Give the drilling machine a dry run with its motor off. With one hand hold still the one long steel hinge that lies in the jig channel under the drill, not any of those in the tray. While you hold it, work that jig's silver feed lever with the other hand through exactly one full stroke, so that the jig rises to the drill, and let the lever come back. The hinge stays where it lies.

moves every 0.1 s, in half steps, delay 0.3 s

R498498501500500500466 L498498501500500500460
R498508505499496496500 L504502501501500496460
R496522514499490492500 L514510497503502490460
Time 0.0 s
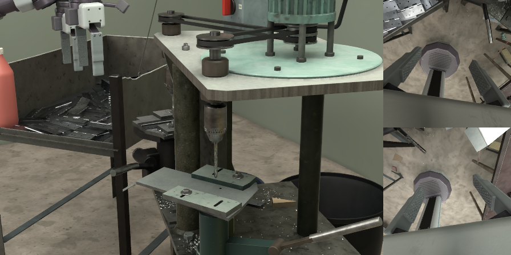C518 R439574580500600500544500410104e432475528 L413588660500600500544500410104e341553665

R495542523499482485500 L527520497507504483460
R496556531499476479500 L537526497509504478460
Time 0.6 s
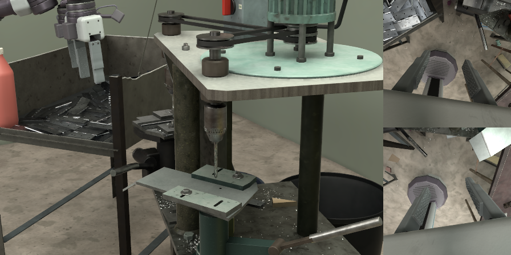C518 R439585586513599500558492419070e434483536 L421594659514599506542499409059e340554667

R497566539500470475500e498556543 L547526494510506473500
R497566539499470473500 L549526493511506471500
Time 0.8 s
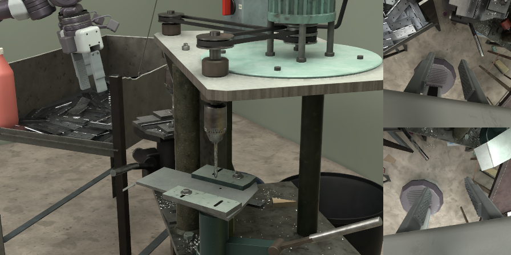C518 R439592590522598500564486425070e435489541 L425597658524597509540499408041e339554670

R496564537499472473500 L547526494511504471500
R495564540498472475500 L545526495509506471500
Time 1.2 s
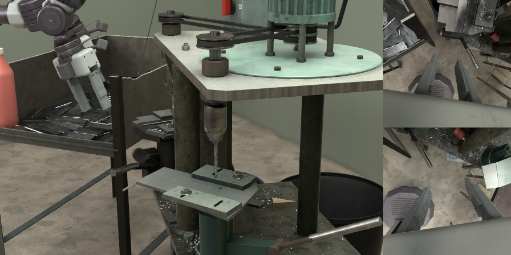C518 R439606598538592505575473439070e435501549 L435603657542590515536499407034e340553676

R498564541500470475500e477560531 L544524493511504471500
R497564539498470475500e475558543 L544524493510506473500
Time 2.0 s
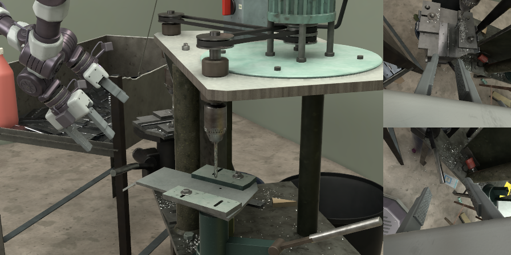C518 R438631613560577520579446470070e425523566 L452613655571567522530500404034e348550675

hold
hold
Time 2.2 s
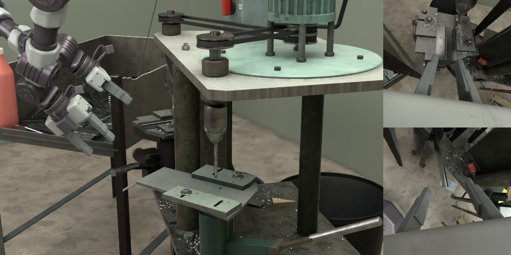C518 R438633615562575523578443473070e424525568 L454614654574564522529500404034e349549674

hold
hold
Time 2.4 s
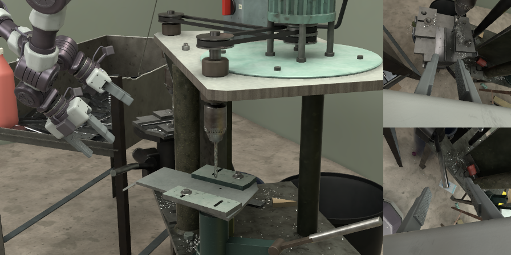C518 R438633615562575523578443473070e424526568 L454614654574564522529500404034e349549673

hold
R496498499 L496498501
R496496499 L494496500
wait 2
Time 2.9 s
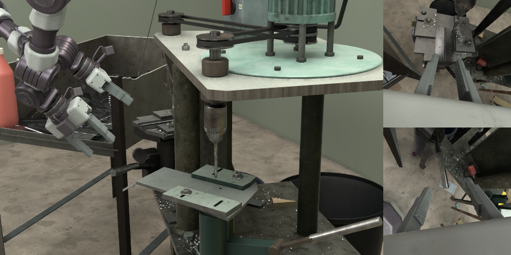C518 R438633615562575523578443473070e424526568 L454614654574564522529500404034e349549673

hold
hold
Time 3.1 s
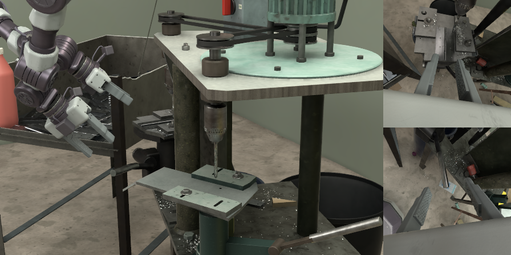C518 R438633615562575523578443473070e424525568 L453613654574564522529500404034e348550674

R498498501
Re503502497 Le503504503
Re507504495 L498496501e503512508
Re511506494 Le501518510
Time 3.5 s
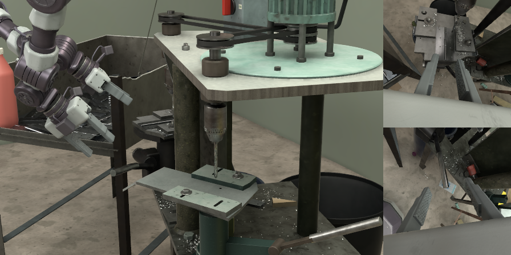C518 R438633615562575523578443473070e424525568 L453613654574564522529500404034e348550674

R498496501e513506493 Le500522513
Re514508491 Le500528513
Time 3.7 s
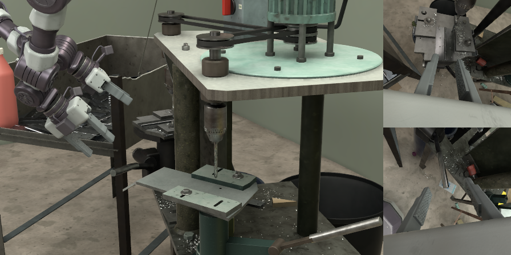C518 R438633615562575523578443473070e424526568 L453613654574564522529500404034e348551674

Re516510490 Le501532515
Re517512488 L498496501e503534516
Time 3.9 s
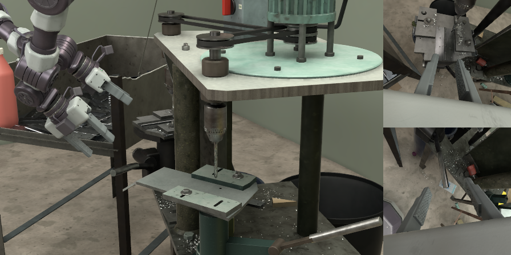C518 R438633615562575523578444473070e426527568 L454613654574564522529500404034e348553676

Re517512488 Le503536516
Re516514486 Le505538515
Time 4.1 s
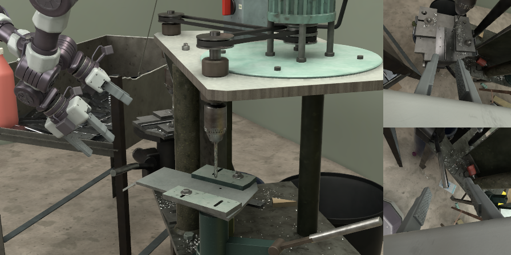C518 R438633615562575523578444473070e427528567 L453613654574564522529500404034e348556677

Re516516486 Le507538514
Re515516484 Le507538514
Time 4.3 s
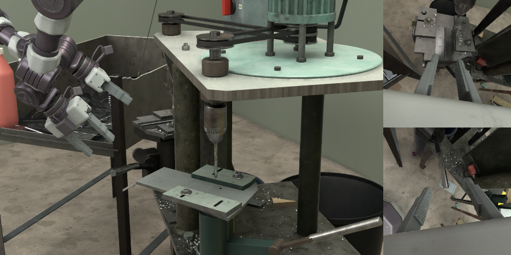C518 R438633615562575523578444473070e429529566 L453613654573564522529500404034e348560679

Re513516483 Le509538514
Re512518481 Le509536514
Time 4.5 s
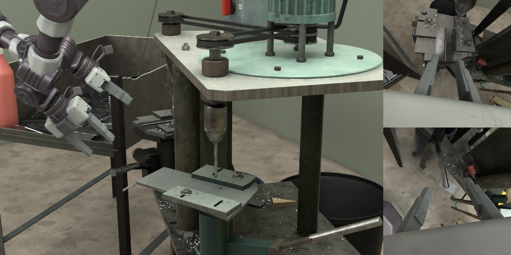C518 R438633615562575523578444473070e430530564 L453613654574564522529500404034e349564681

Re510520480 Le510536511
R498498501500500500500e509520478 Le510534511
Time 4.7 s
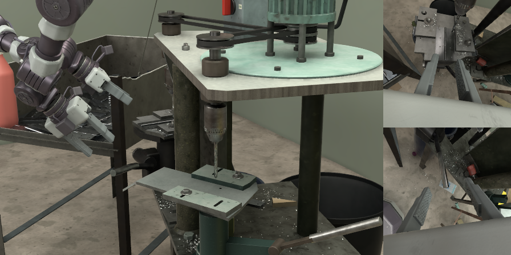C518 R438633615562575523578444473070e432532563 L453613654573564522529500404034e349567682

Re508522474 Le512534511
Re504524471 Le514534510
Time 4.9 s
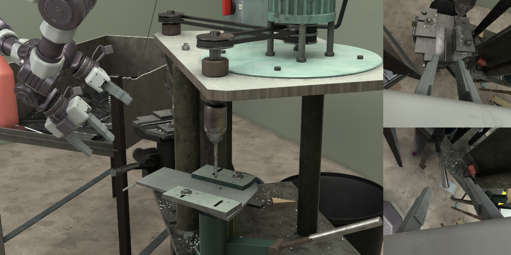C518 R438633615562575523578443473070e433534562 L453613654574564522529500404034e350571684

Re501528468 L498500501e514534510
Re499528466 Le513528508
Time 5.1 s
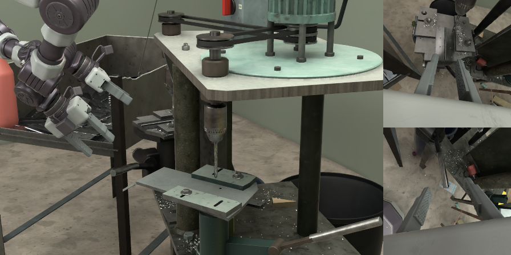C518 R438633615562575523578444473070e434536559 L453613654574564522529500404034e351574685

R498500501e496528470 Le511522507
Re494524472 Le508518504
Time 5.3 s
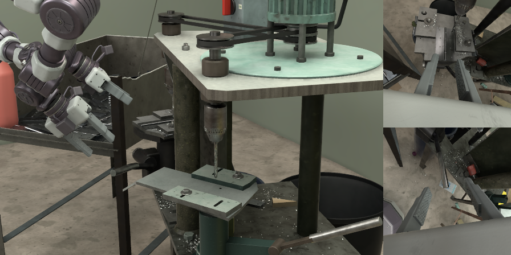C518 R438633615562575523578444473070e434538557 L453613654574564522529500404034e353577686

Re495522479 Le507516502
hold
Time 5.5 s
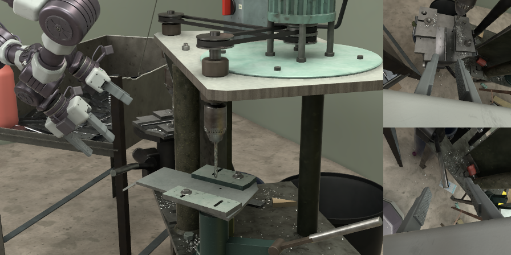C518 R438633615562575523578444473070e434541553 L454613654574564522529500404034e354580687

Re495512487 L498500501
hold
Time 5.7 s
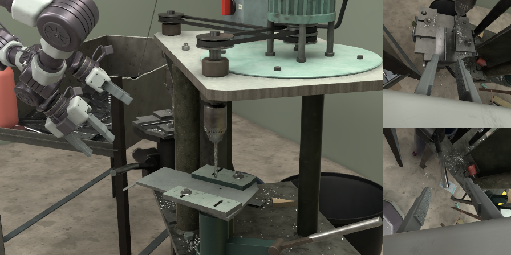C518 R438633615562575523578444473070e434543551 L454613654574564522529500404034e355581688

hold
hold
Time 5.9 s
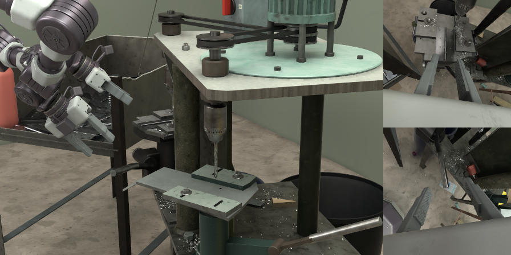C518 R438633615562575523578444473070e434543551 L454613654574564522529500404034e355582688

hold
R508520504500500500472 L514506504500500500486
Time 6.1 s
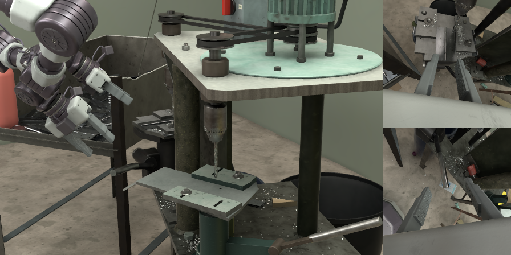C518 R438633615562575523578444473070e433544550 L454613654574564522529500404034e355582688

R522542507 L531516508
R536564511 L543536514
R543570514 L545550514
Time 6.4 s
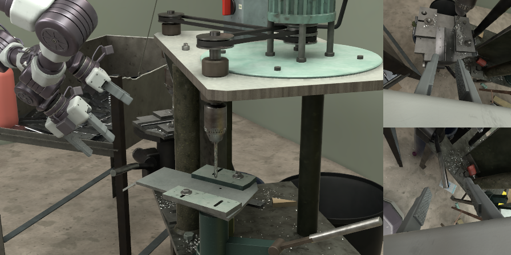C518 R438633615562575523578444473070e433544550 L454613654574564522529500404034e355582687

R542570517e489534529 L536558513500502500500
R540560516e492530531 L526554508
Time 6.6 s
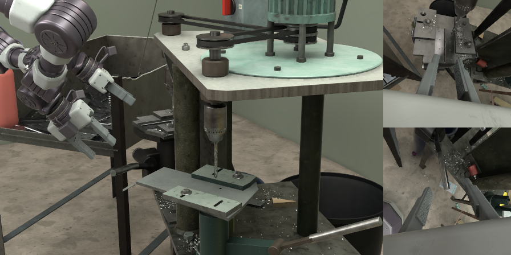C518 R442640616562575523578444473052e432547552 L459617656573564522529500404020e355583684

R532546512 L513546506
R524536508 L505538502
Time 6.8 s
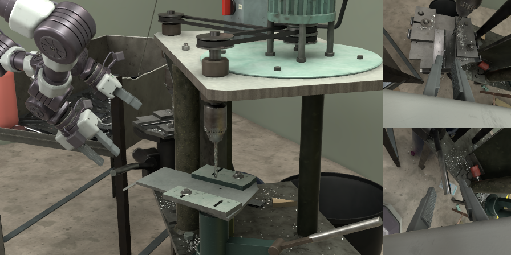C518 R446646617562575523578444473042e431551554 L463621657573564522529500404020e355584680

R517524507500502500500 L503526501
R513514506500502500460 L503516501500500500487
